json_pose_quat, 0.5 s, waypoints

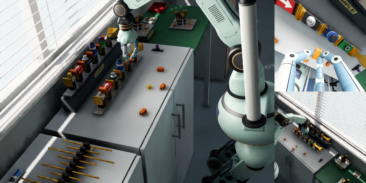R 493 -21 145, -1 0 -100, 7 -100 0, 10, tips 0 -27 146, 5 1 148, -6 2 147. Base. Camera -125 1326 1002, 33 -74 -58, -93 -35 -9
{"arm": {"position": [0.493, -0.021, 0.145], "rotation": [0.001, 0.999, 0.033, -0.006], "gripper": 0.010, "thumb": [0.000, -0.027, 0.146], "index": [0.005, 0.001, 0.148], "middle": [-0.006, 0.002, 0.147]}, "base": [0.000, 0.000, 0.000]}

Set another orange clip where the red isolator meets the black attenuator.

{"arm": {"position": [0.544, 0.078, 0.127], "rotation": [-0.001, 1.000, -0.002, -0.006], "thumb": [0.000, -0.019, 0.144], "index": [-0.008, -0.005, 0.140], "middle": [0.008, -0.004, 0.139]}}
